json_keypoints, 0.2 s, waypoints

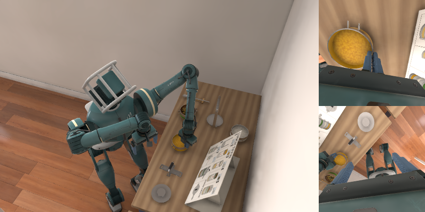R 351 24 328, 0 0 -100, 0 -100 0, 110. L 323 330 50, 0 1 -100, 99 15 0, 4. Base. Camera 1081 -361 1527, -57 37 -74, 55 83 -1
{"right": {"points": [351.4, 24.0, 447.7, 351.4, 89.1, 327.8, 351.4, -40.9, 327.6]}, "left": {"points": [322.8, 329.0, 169.8, 334.6, 332.0, 49.8, 310.7, 328.3, 49.8]}, "base": [0.0, 0.0, 0.000]}

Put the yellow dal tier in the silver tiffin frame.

{"right": {"points": [351.4, 23.9, 447.7, 351.5, 89.1, 327.8, 351.4, -40.9, 327.6]}, "left": {"points": [322.9, 329.8, 171.9, 332.6, 332.5, 51.9, 312.8, 329.3, 51.9]}, "base": [-0.1, -0.2, 0.000]}
